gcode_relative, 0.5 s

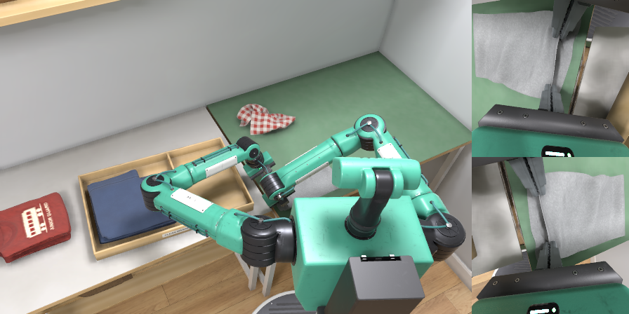R 424 115 801, 34 -30 -89, 37 -83 42, 2. L 524 163 801, 0 -44 -90, -37 83 -41, 2. Base. Camera -506 367 2166, 64 -4 -76, -4 -100 3

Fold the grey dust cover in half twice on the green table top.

T1 G91 G1 X-0.4 Y0.6 Z0.2 A0.0 B0.0 C0.0 S14.4
T2 G91 G1 X0.0 Y1.0 Z0.1 A0.0 B0.0 C0.0 S13.7
